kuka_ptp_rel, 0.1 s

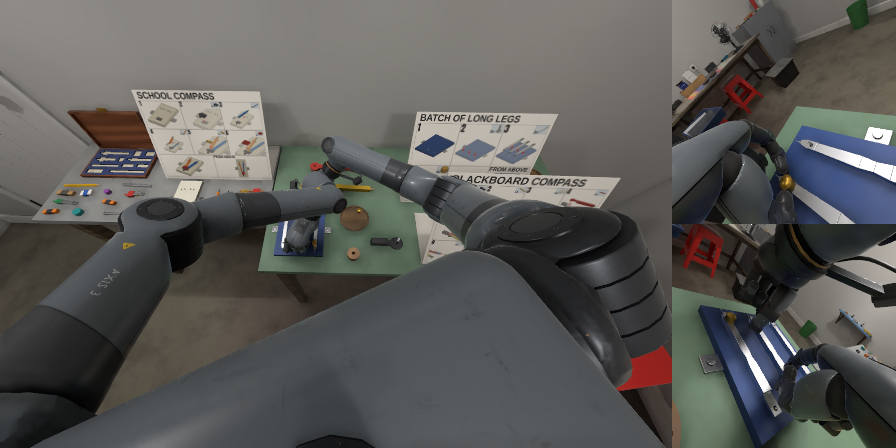R joints 33 34 -39 70 93 -71 -83, 542 -135 21, -2 14 -99, -14 98 14, 0, tips 35 77 94, 30 110 120, 6 40 65, -13 38 59. L joints 71 2 -99 66 93 -96 -156, 423 -36 23, 0 0 -100, 56 -83 0, 9, tips 17 -29 107, 25 -64 110, 6 -43 68, -13 -41 61. Torso joints 740. Base. Head -24 61. Camera 109 -26 696, 44 -19 -88, -40 -92 0

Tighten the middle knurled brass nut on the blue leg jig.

R: PTP_REL {A1 0.04, A2 -0.04, A3 -0.01, A4 -0.06, A5 -0.01, A6 -0.01, A7 0.00}
L: PTP_REL {A1 -0.42, A2 0.32, A3 1.36, A4 -1.48, A5 2.03, A6 0.43, A7 3.49}
L: GRIP(9.0)
L: SET_index({index_x 0.4, index_y -0.2, index_z -0.9})
L: SET_middle({middle_x 0.0, middle_y -0.9, middle_z 1.7})
L: SET_ring({ring_x 0.1, ring_y -0.5, ring_z 0.9})
